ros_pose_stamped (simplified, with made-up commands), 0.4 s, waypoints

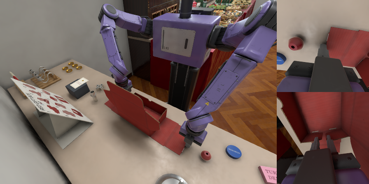R 488 -115 859, -5 -1 -100, 100 -3 -5, 28. L 501 285 796, 0 1 -100, -2 -100 -1, 0. Base. Camera 835 312 1393, -55 -51 -67, -62 78 -9
right_pose: {position: {x: 0.4882, y: -0.1148, z: 0.8594}, orientation: {x: -0.717, y: -0.696, z: 0.019, w: 0.015}}
right_gripper: {position: 0.0277}
left_pose: {position: {x: 0.5013, y: 0.2847, z: 0.7956}, orientation: {x: -1.000, y: 0.011, z: 0.000, w: 0.003}}
left_gripper: {position: 0.0000}
base: {forward: 0.0000, left: 0.0000, turn_left: 0.000}

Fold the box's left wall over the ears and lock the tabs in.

right_pose: {position: {x: 0.4888, y: -0.1156, z: 0.8465}, orientation: {x: -0.715, y: -0.698, z: 0.020, w: 0.018}}
right_gripper: {position: 0.0318}
left_pose: {position: {x: 0.5030, y: 0.2807, z: 0.8129}, orientation: {x: -1.000, y: 0.015, z: 0.006, w: -0.016}}
